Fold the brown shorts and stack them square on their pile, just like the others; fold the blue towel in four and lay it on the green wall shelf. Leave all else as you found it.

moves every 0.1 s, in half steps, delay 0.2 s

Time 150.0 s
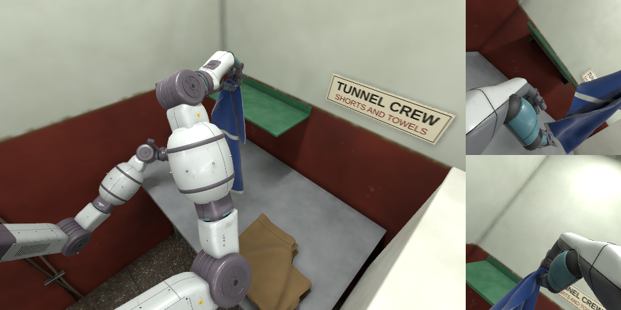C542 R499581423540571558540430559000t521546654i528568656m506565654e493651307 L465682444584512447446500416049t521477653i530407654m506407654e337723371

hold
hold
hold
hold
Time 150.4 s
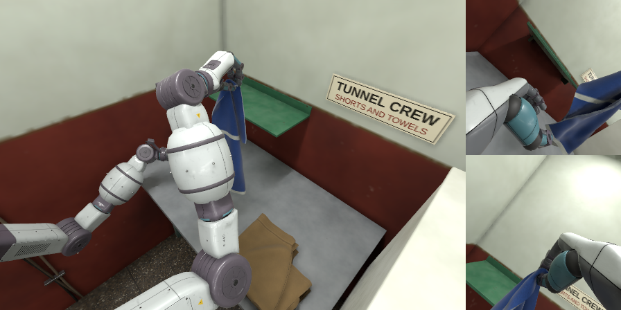C542 R499581423540571558540430559000t521546654i528568656m506565654e493651307 L465682444584512447446500416049t521477653i530407654m506407654e337723371

hold
hold
hold
hold
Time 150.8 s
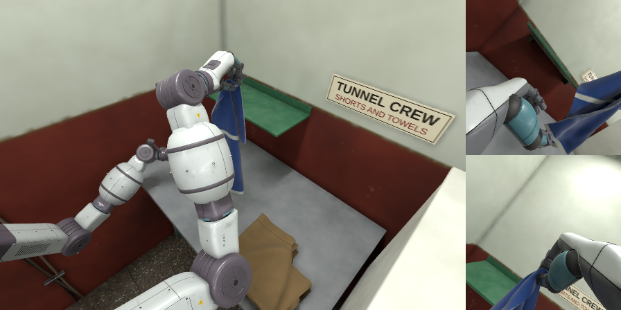C542 R499581423540571558540430559000t521546654i528568656m506565654e493651307 L465682444584512447446500416049t521477653i530407654m506407654e337723371

hold
hold
hold
hold
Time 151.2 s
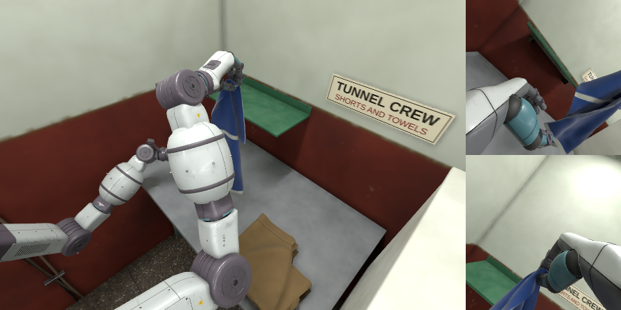C542 R499581423540571558540430559000t521546654i528568656m506565654e493651307 L465682444584512447446500416049t521477653i530407654m506407654e337723371

hold
hold
hold
hold
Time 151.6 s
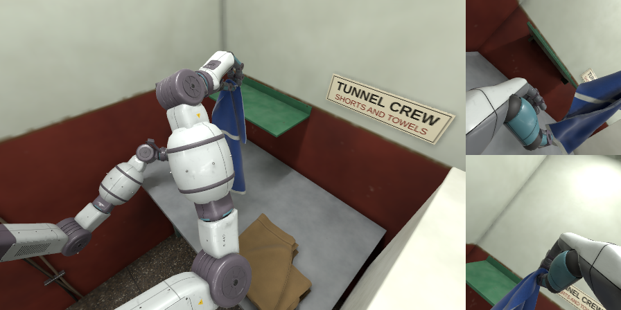C542 R499581423540571558540430559000t521546654i528568656m506565654e493651307 L465682444584512447446500416049t521477653i530407654m506407654e337723371

hold
hold
hold
hold
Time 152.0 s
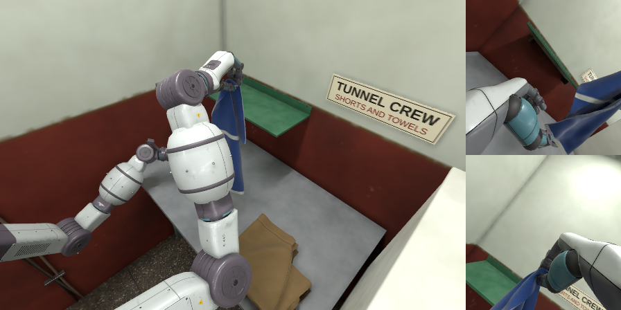C542 R499581423540571558540430559000t521546654i528568656m506565654e493651307 L465682444584512447446500416049t521477653i530407654m506407654e337723371

hold
hold
hold
hold
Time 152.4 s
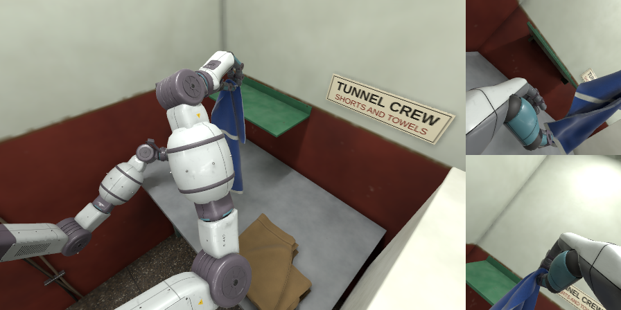C542 R499581423540571558540430559000t521546654i528568656m506565654e493651307 L465682444584512447446500416049t521477653i530407654m506407654e337723371

hold
hold
hold
hold
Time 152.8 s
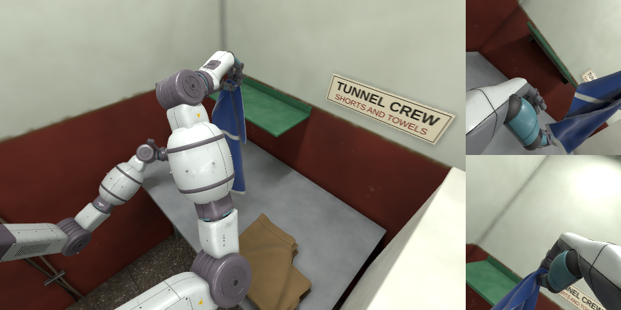C542 R499581423540571558540430559000t521546654i528568656m506565654e493651307 L465682444584512447446500416049t521477653i530407654m506407654e337723371

hold
hold
hold
hold
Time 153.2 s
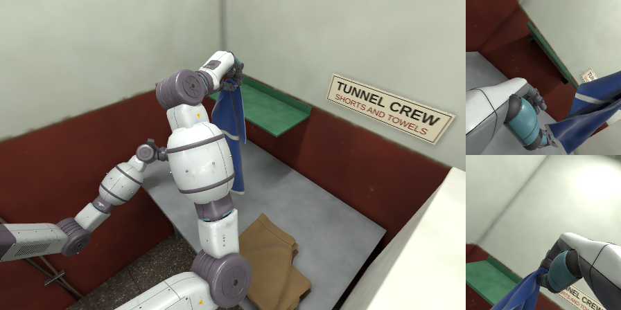C542 R499581423540571558540430559000t521546654i528568656m506565654e493651307 L465682444584512447446500416049t521477653i530407654m506407654e337723371

hold
hold
hold
hold
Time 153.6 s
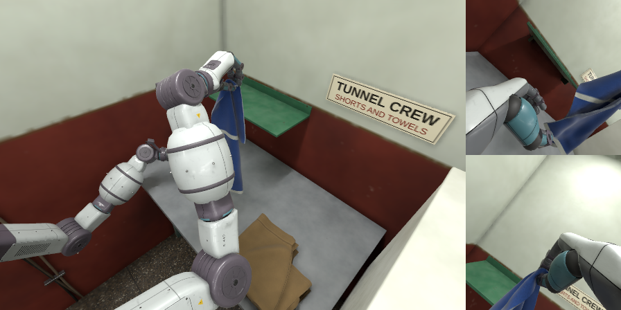C542 R499581423540571558540430559000t521546654i528568656m506565654e493651307 L465682444584512447446500416049t521477653i530407654m506407654e337723371

hold
hold
hold
hold
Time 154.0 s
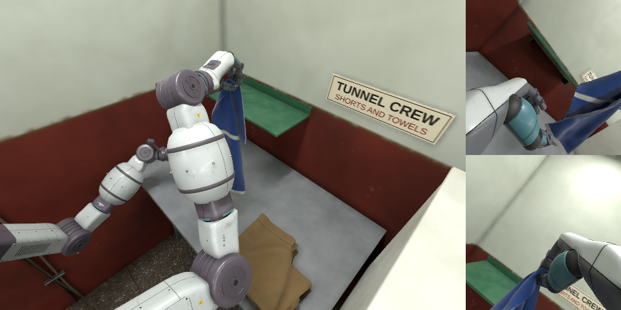C542 R499581423540571558540430559000t521546654i528568656m506565654e493651307 L465682444584512447446500416049t521477653i530407654m506407654e337723371

hold
hold
hold
hold
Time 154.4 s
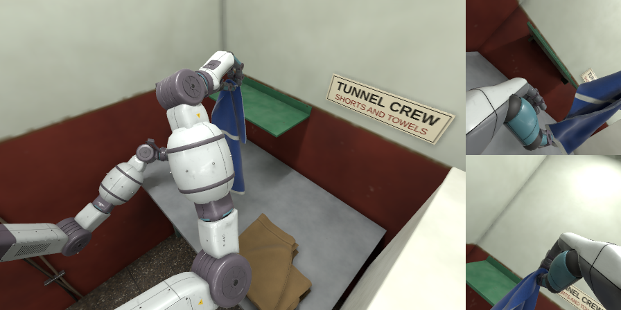C542 R499581423540571558540430559000t521546654i528568656m506565654e493651307 L465682444584512447446500416049t521477653i530407654m506407654e337723371

hold
hold
hold
hold
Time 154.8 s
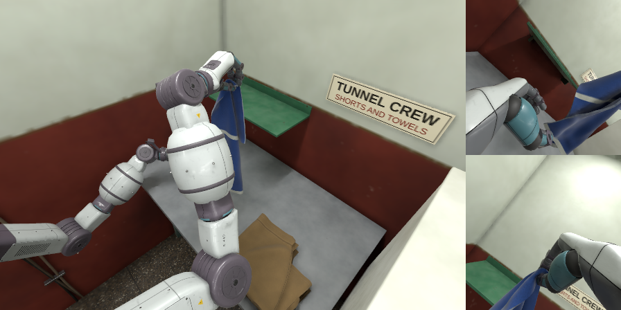C542 R499581423540571558540430559000t521546654i528568656m506565654e493651307 L465682444584512447446500416049t521477653i530407654m506407654e337723371

hold
hold
hold
hold
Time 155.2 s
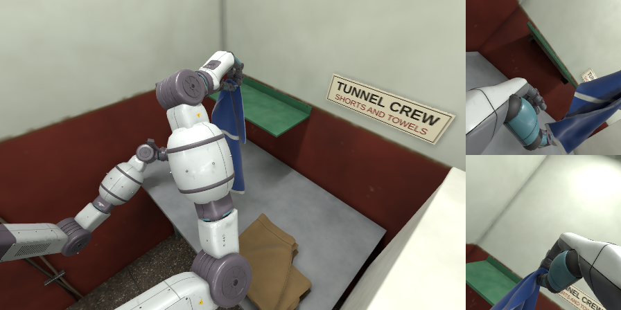C542 R499581423540571558540430559000t521546654i528568656m506565654e493651307 L465682444584512447446500416049t521477653i530407654m506407654e337723371

hold
hold
hold
hold
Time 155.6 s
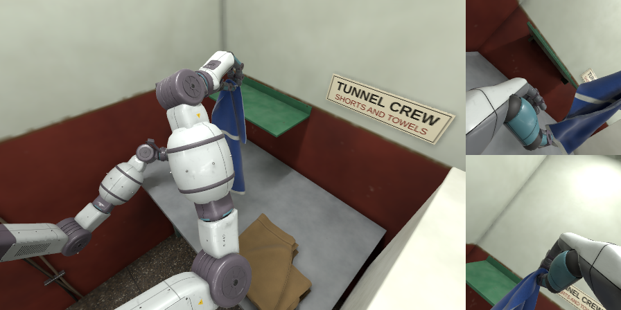C542 R499581423540571558540430559000t521546654i528568656m506565654e493651307 L465682444584512447446500416049t521477653i530407654m506407654e337723371

hold
hold
hold
hold
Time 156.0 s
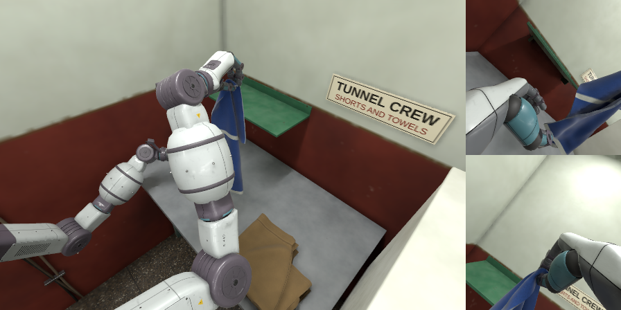C542 R499581423540571558540430559000t521546654i528568656m506565654e493651307 L465682444584512447446500416049t521477653i530407654m506407654e337723371

hold
hold
hold
hold
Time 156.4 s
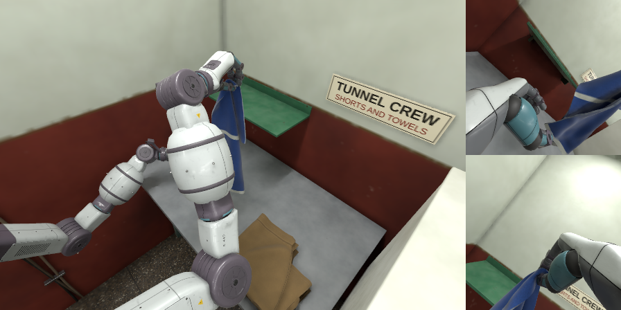C542 R499581423540571558540430559000t521546654i528568656m506565654e493651307 L465682444584512447446500416049t521477653i530407654m506407654e337723371

hold
hold
hold
hold
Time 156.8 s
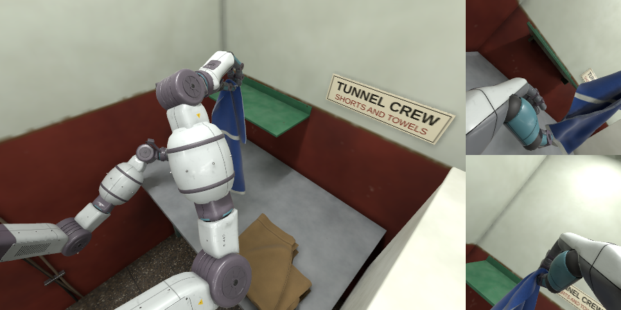C542 R499581423540571558540430559000t521546654i528568656m506565654e493651307 L465682444584512447446500416049t521477653i530407654m506407654e337723371

hold
hold
hold
hold
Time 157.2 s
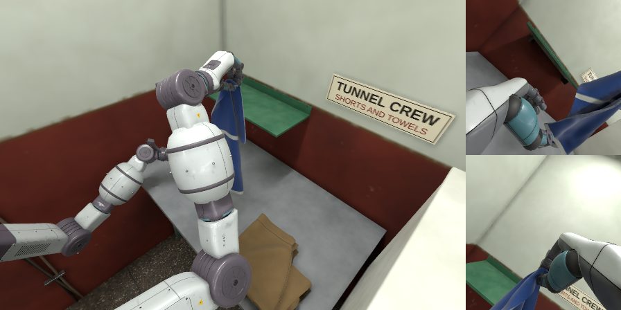C542 R499581423540571558540430559000t521546654i528568656m506565654e493651307 L465682444584512447446500416049t521477653i530407654m506407654e337723371

hold
hold
L506502501500502500500
L511504502500504500500
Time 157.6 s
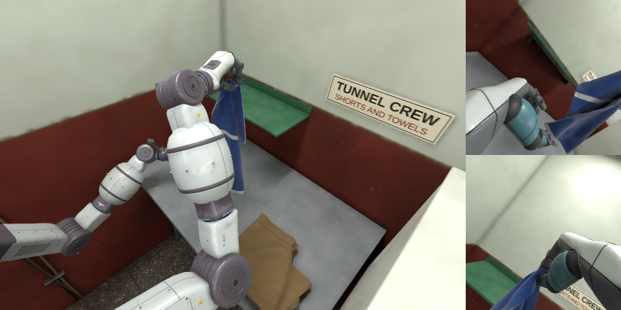C542 R499581423540571558540430559000t521546654i528568656m506565654e493651307 L465682444584512447446500416049t521477653i530407654m506407654e337723371

L517504503500504500500
L518506502500506500500
L522506497500506500500
L524504493500506500500
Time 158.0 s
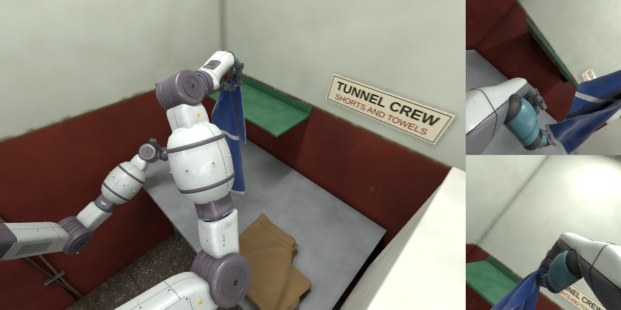C542 R499581423540571558540430559000t521546654i528568656m506565654e493651307 L468683445582512445444500417049t521477653i530407654m506407654e339722372

L526506489500506500500
L527506486500506500500
L525506483500506500500
L523504481500506500500
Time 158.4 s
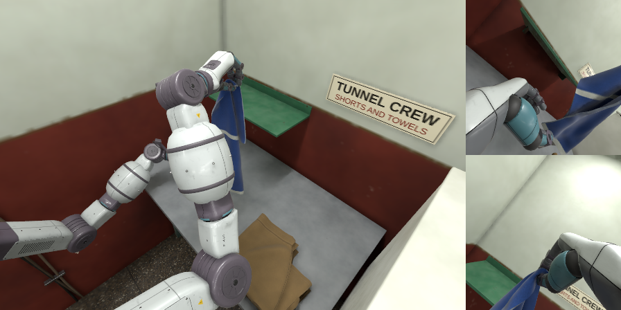C542 R499581423540571558540430559000t521546654i528568656m506565654e493651307 L473684443580512441440500420049t521477653i530407654m506407654e343720373

L521502481500506500500
L517502483
L510502490500502500500
hold
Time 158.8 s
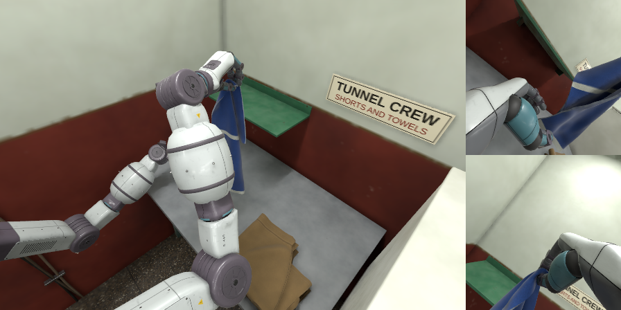C542 R499581423540571558540430559000t521546654i528568656m506565654e493651307 L477685439577512437437500423049t521477653i530407654m506407654e346720373

hold
hold
hold
hold
